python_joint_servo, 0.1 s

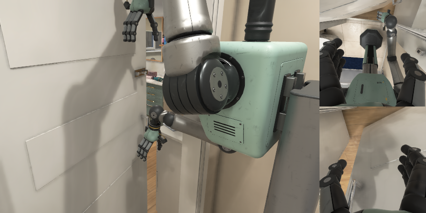R joints 13 -4 -17 93 -5 -98 -68, 551 -85 945, 15 3 -99, -1 100 3, 111, tips 0 -66 146, 23 63 147, 0 63 147, -23 63 147. L joints 164 -3 -136 80 -64 80 -109, 472 28 1527, 1 -1 -100, 2 -100 1, 120, tips 0 70 145, 23 -68 147, 0 -68 147, -23 -68 147. Torso joints 916. Camera -165 587 1528, 66 -68 -32, -71 -70 1
right.servo_j([0.232, -0.066, -0.296, 1.628, -0.090, -1.714, -1.189])
right.gripper.move(0.111)
right.move_thumb(0.000, -0.066, 0.146)
right.move_index(0.023, 0.063, 0.147)
right.move_middle(0.000, 0.063, 0.147)
right.move_ring(-0.023, 0.063, 0.147)
left.servo_j([2.871, -0.049, -2.373, 1.396, -1.110, 1.399, -1.899])
left.gripper.move(0.120)
left.move_thumb(0.000, 0.070, 0.145)
left.move_index(0.023, -0.068, 0.147)
left.move_middle(0.000, -0.068, 0.147)
left.move_ring(-0.023, -0.068, 0.147)
torso.move(0.916)

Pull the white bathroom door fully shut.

right.servo_j([0.117, -0.001, -0.374, 1.719, -0.076, -1.518, -1.132])
right.gripper.move(0.095)
right.move_thumb(0.000, -0.059, 0.145)
right.move_index(0.023, 0.053, 0.146)
right.move_middle(0.000, 0.053, 0.146)
right.move_ring(-0.023, 0.053, 0.146)
left.servo_j([2.836, 0.011, -2.230, 1.465, -1.150, 1.291, -1.789])
left.gripper.move(0.113)
left.move_thumb(0.000, 0.067, 0.145)
left.move_index(0.023, -0.064, 0.147)
left.move_middle(0.000, -0.064, 0.147)
left.move_ring(-0.023, -0.064, 0.147)
